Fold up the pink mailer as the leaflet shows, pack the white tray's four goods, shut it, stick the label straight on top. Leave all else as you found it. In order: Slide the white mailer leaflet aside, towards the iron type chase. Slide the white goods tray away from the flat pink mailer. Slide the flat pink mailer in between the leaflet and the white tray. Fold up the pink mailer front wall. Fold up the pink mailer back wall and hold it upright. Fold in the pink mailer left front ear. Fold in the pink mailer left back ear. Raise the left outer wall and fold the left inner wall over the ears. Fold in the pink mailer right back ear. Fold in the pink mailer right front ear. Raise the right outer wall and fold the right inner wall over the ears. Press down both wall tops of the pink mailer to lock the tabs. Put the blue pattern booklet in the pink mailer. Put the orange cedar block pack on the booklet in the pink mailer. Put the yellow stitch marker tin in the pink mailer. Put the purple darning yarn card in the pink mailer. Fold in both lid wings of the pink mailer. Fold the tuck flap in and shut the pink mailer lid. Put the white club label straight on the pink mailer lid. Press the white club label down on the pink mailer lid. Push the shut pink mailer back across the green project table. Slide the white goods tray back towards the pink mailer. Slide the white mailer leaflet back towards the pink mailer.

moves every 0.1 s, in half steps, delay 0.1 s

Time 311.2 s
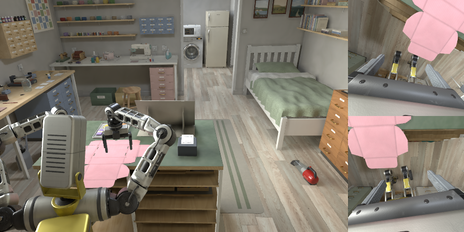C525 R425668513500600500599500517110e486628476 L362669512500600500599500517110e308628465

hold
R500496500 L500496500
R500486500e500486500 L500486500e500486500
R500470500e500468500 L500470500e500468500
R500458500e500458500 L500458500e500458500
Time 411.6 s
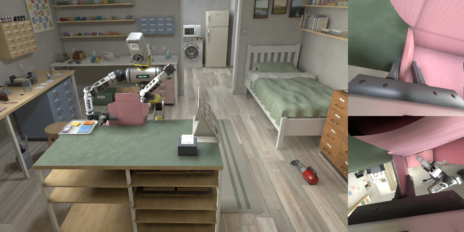C525 R386705684599516495506495600002e315672752 L434715697497582442400500506029e489622722

L515504498501498498490
L513504497501498496490
L509506498501498496490
L507506498501498496492
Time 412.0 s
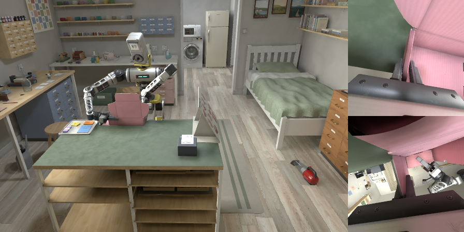C525 R386705684599516495506495600002e315672752 L436714697495581442400499506014e492621723

L502506499503498497494
L501506498503498497495
hold
L501508498
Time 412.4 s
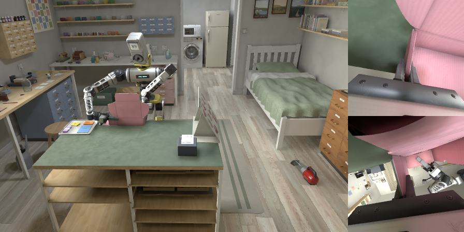C525 R386705684599516495506495600002e315672752 L436714697497581442400500506009e491621723

L501508498502498501500
hold
hold
R503512503501498502520
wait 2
R501500498
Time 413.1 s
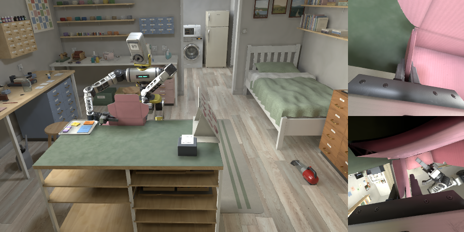C525 R387706684599516496505494600022e315672751 L436714697497581442400500506009e491621723

R496500499
R479498500501502498500
R458494501499502498504
R431490502499502498500
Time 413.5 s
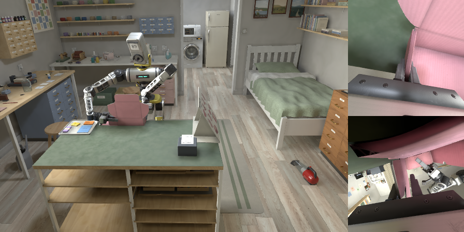C525 R384706684599516495506495600022e314672753 L436714697497581442400500506009e491621723

R410488502499502498496
R406492503496500501500
R417494500494498507494
R452500493489492516500
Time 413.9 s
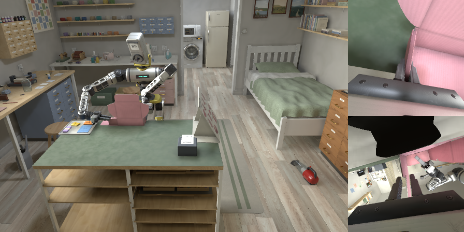C525 R365704685599516494506497600016e311669756 L436714697497581442400500506009e491621723

R485506487483488524495
R502510486480486528500
R502510486480486528497
R502510486480488528500
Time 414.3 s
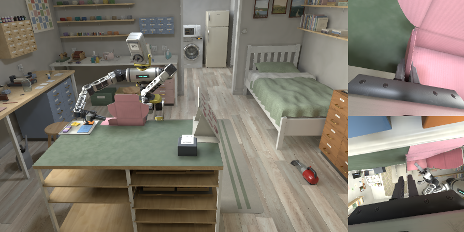C525 R361705683595533500497510599007e313666752 L436714697497581442400500506009e491621723

R502510486480488526493
R500510485480488526500
R504510487482488522500
R530514498485492517500e497486497
